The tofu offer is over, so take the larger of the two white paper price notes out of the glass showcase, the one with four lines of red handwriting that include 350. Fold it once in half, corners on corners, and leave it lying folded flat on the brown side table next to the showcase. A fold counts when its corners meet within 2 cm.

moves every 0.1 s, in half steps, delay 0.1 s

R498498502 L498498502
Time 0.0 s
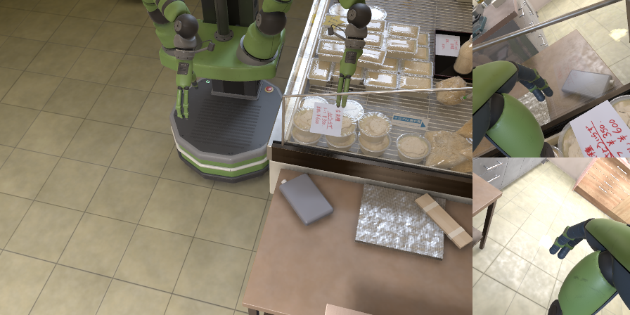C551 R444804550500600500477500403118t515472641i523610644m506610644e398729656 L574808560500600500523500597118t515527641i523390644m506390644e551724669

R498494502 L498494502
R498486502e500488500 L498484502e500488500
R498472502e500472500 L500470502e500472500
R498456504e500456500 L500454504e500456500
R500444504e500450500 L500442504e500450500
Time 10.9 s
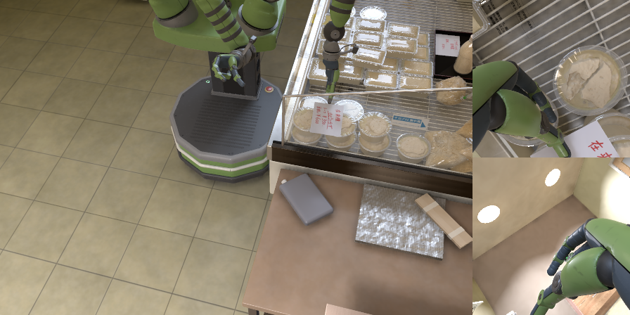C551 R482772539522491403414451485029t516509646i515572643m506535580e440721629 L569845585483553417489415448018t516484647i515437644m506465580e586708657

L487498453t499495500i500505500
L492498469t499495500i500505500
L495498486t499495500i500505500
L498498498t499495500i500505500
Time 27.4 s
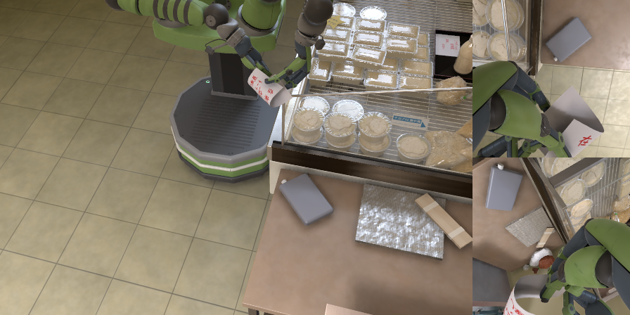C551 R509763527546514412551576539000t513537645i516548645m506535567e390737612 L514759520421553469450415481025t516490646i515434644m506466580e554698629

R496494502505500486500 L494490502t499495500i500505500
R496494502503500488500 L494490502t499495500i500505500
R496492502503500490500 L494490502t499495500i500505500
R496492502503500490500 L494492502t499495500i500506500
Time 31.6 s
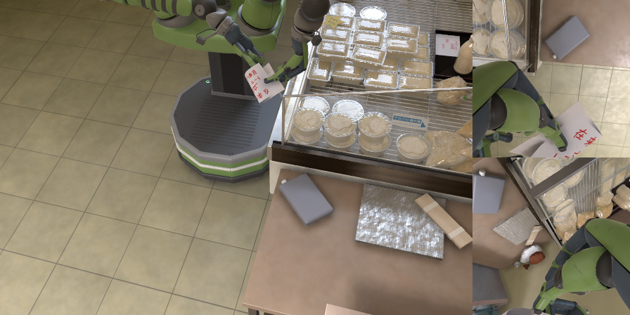C551 R501759540547513412557572540010t517521647i515561644m506532578e377730618 L511755519421553469450415481000t516473646i515458645m506464573e553698628

R480484497488500533500e520478507
R486488495493500524500
Lm500500496
Rt499500499m500501503
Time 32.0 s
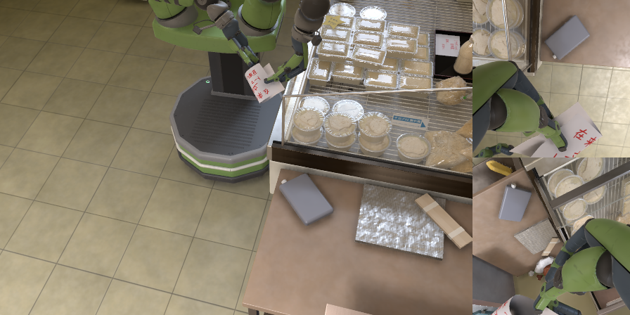C551 R498757540544515411541584535010t517521647i515561644m506532578e380725621 L511755519421553469450415481000t516473646i515458645m507464572e553698628

hold
Rm500501503
R498496502500500502500t498501499i500498500m500501503 Lm500499496
R492486500503498510500t498503499i500497499m500501502
R486474497507494522500t499503499i501496499m500501499
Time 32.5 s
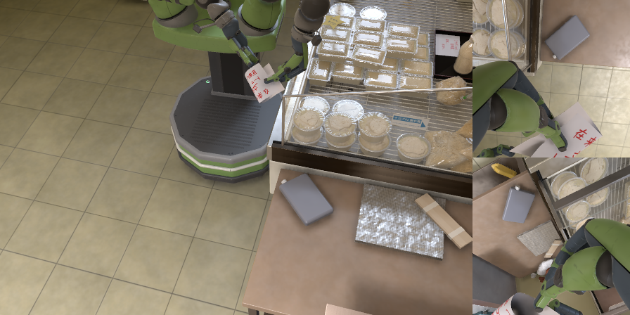C551 R498757539544516411539585534008t517524647i515561644m506533579e380724621 L511755519421553469450415481000t516473646i515458645m506463571e553698628

R482462493510492531500t499499499i500499500m500500502 Lm500501497
R483460489512490535500t499497499i500499501m500500503
R485460479512490535500t499496499
R492464471510490535500
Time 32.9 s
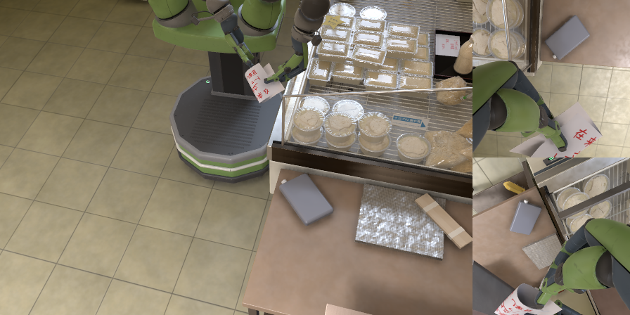C551 R495752538544527414524588540003t517528646i515558644m506534580e385723620 L511755519421553469450415481000t516473646i515458645m506463569e553698628

R502478462508494527500
R515494457505496516500
R521510455
R520514461
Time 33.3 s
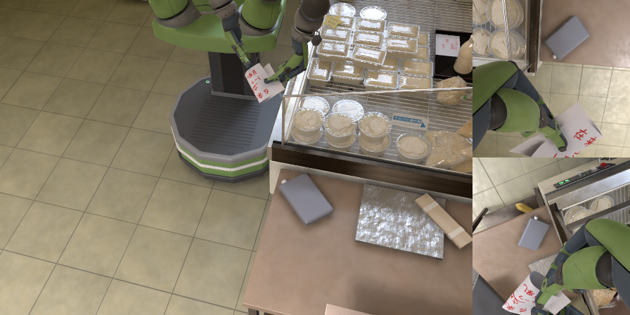C551 R495749532543539419507588546003t517528646i515558644m506534581e397724618 L511755519421553469450415481000t516473646i515458645m506463569e553698628

R513510477
hold
hold
hold
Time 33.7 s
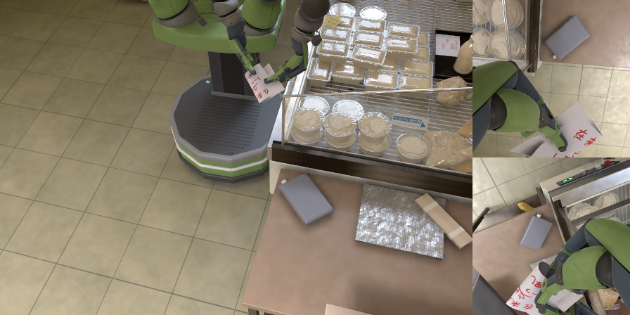C551 R498751526543540419506588546003t517528646i515558644m506534581e404727616 L511755519421553469450415481000t516473646i515458645m506463569e553698628

Rm500500501
hold
Rt498505499i500495500
hold
Rt498505500i500494500
Rt499505499i500494499
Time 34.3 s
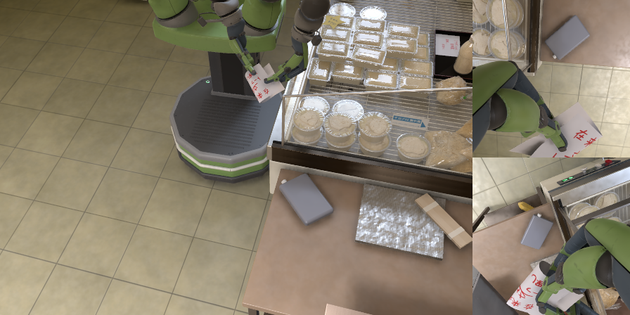C551 R498751526542539418506589546000t517532646i515555644m506534581e403727616 L511755519421553469450415481000t516473646i515458645m506463569e553698628

Rt499505499i500494499m500499500
Ri500495500
Rt498505499i499495500
Ri500494499
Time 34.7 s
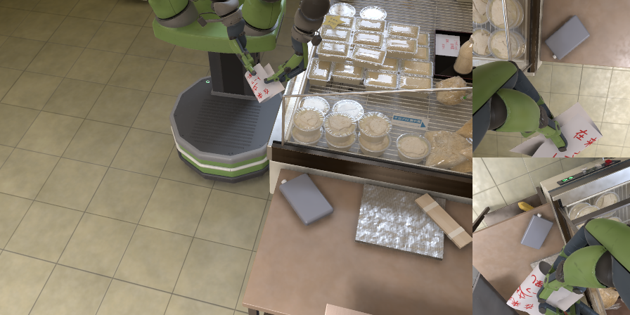C551 R498751526542539418506589546000t517535646i515551644m506534581e403727616 L511755519421553469450415481000t516473646i515458645m506463569e553698628

Rt499503500
Rt500509499i502489495m501500497
Rt500515499i503484493m501500496
Rt500517498i503483492
Rm500500496
Rm500500496
Rt499517498m500500496
Rm500500496
Rm500500496
Rm500500496
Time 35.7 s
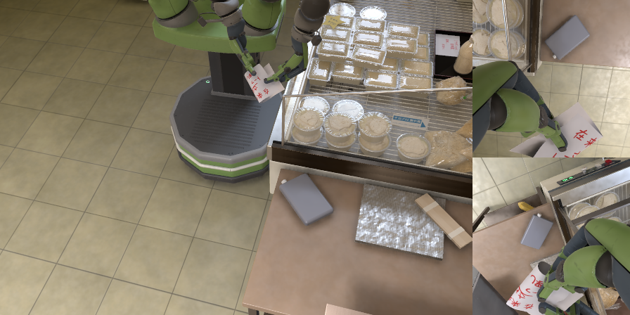C551 R498751526542539419506589546000t517536646i516550645m506534577e403727616 L511755519421553469450415481000t516473646i515458645m506463569e553698628

Rm500500496 Lt499486500i502513493
R500498504498500500500m500500496 Lt499491500i501503496m500501502
R504498504496502500500 Lt499498500i500492499m500503508
R506500504494502498500m501500496 Lt499501500i500488499m500502506
R510502507494502498500 Lt498502500i500488500m500501504
R514502507492502496500m500500496 Li500492500m500500503
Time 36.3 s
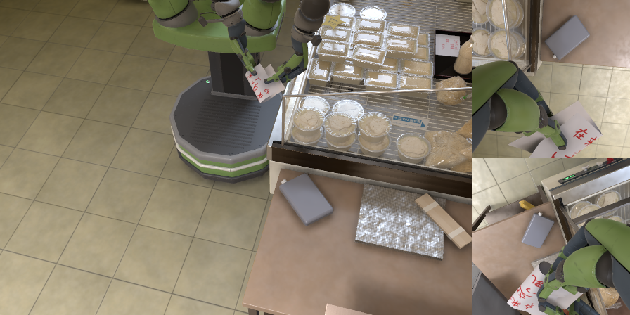C551 R499751526542538418507589544000t517536646i516550645m506534575e403727616 L511755519421553469450415481000t517471647i515452643m506465574e553698628

R514502507492502498500m500500496 Li500498500
Lt499500500m500501507
Rm500500496 Lt499495500i500505499m500501505
Lt499490500i501510497m501501501
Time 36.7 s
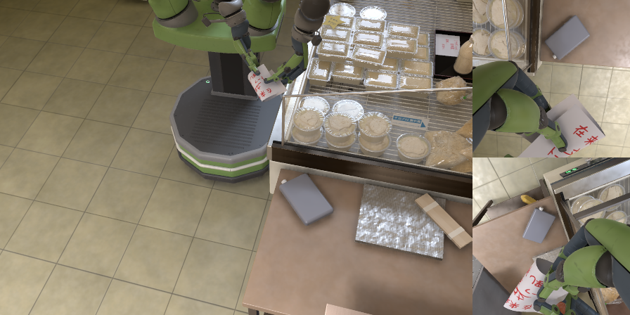C551 R501752527542534416509591541000t517536646i516550645m506534573e403726616 L511755519421553469450415481003t516473647i515444644m506465575e553698628

Rm500500496 Lt499486499i501513495m501500496
Rm501500496 Li501509497
Lt499494499i500504499m500500496
Rm501501496 Lt499493499i501506498m500500496
